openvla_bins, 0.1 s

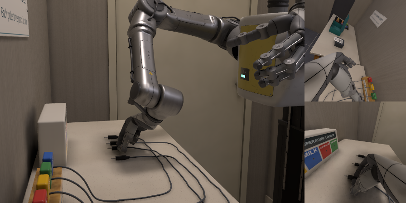R -102 146 1032, -51 86 4, -23 -18 96, 0, tips 18 39 120, 19 61 121, 7 48 68, -11 47 60. L 164 -86 585, -93 36 2, -18 -54 82, 104, tips 9 10 133, 25 -112 135, 7 -113 135, -11 -113 131. Camera 1206, 0 -98 -18

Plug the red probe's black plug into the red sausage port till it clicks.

120 115 129 128 128 128 0 127 123 130 127 132 131 128 129 127 128 128 127 128 128 128 128 128 128 255 128 128 128 128 128 128 128 128 128 128 128 128
